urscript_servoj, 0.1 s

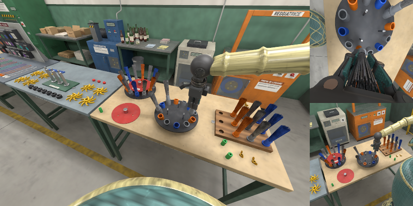R joints 125 33 65 120 102 75 5, 629 -51 217, 19 -8 -98, 95 -24 21, 27. Torso joints 622. Base. Camera 131 23 628, 72 21 -67, 28 -96 0
servoj([2.1851, 0.5764, 1.1410, 2.1015, 1.7744, 1.3143, 0.0839])
rq_move(193)
set_torso([0.622])
set_base([0.000, 0.000, 0.0000])

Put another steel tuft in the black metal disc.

servoj([2.2095, 0.4889, 1.1683, 2.1379, 1.7813, 1.3039, 0.2032])
rq_move(255)
